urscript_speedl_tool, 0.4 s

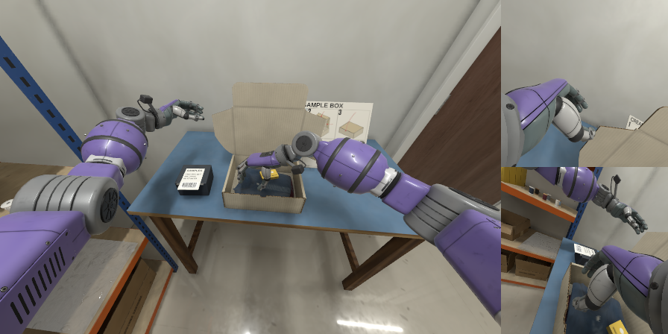R 1 408 388, -27 96 -7, -90 -23 36, 52, tips 14 13 124, 21 80 126, 4 80 125, -13 81 122. L -189 256 601, 89 35 30, 26 14 -95, 42, tips 15 -18 124, 21 -75 126, 4 -76 125, -12 -76 122. Base. Head -6 41. Camera 532, 0 66 76, 100 0 0

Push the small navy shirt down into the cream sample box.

speedl(in_tool([-0.011, -0.025, 0.098, -0.01, 0.06, -0.23]), a=5) # right
rq_move(115) # right
set_thumb([0.000, 0.000, 0.000]) # right
set_index([0.000, 0.000, 0.000]) # right
set_middle([0.000, 0.000, 0.000]) # right
set_ring([0.000, 0.000, 0.000]) # right
speedl(in_tool([0.000, 0.000, 0.000, 0.00, 0.00, 0.00]), a=5) # left
rq_move(143) # left
set_thumb([0.000, 0.000, 0.000]) # left
set_index([0.000, 0.000, 0.000]) # left
set_middle([0.000, 0.000, 0.000]) # left
set_ring([0.000, 0.000, 0.000]) # left
set_base([0.000, 0.000, 0.000])
set_head([0.00, 0.00])
